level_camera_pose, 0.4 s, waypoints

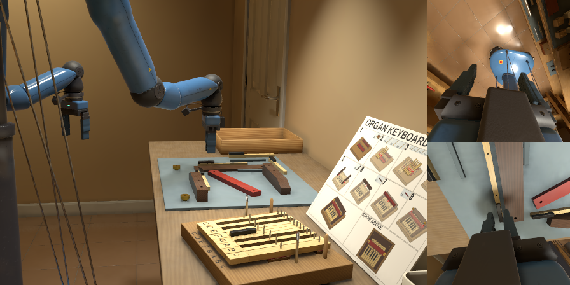R -4 376 1615, 0 100 0, 16 0 -99, 23. L -491 344 1670, 0 100 0, 82 0 -58, 94. Base. Camera 1300, 0 21 98, 100 -2 0
R499594654500600500516500401023 L377586667500600500582500442094 B500500500

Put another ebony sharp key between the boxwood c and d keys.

R499604654 L377586668
